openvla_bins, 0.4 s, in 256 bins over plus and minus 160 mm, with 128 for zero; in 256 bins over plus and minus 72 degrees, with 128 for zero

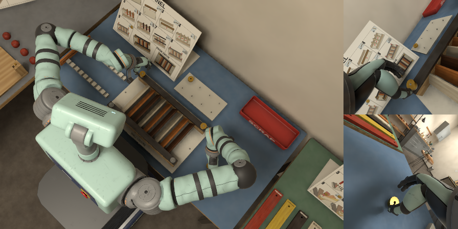R 173 234 1470, -5 32 95, -4 95 -32, 48, tips 13 9 105, 20 70 105, 5 70 105. L -131 -197 1497, -6 32 95, -82 53 -23, 38, tips 13 -14 104, 20 -65 105, 5 -65 105. Base. Camera 2305, 5 -32 -95

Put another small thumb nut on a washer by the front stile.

125 123 131 128 128 128 122 128 132 128 128 124 128 128 124 128 128 128 128 128 128 128 120 128 128 128 128 128 128 128 128 128 128 128 128
